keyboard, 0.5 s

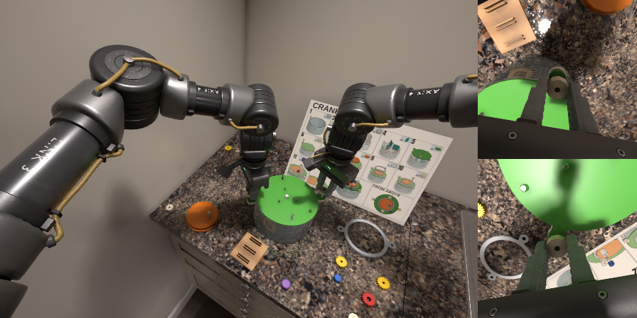R 253 529 424, 0 100 0, -53 0 84, 23. L 37 529 414, 0 100 0, -30 0 95, 24. Base. Camera 673, 0 69 72, 100 0 0

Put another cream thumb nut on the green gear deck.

R> f5 x23 L> f6 x24
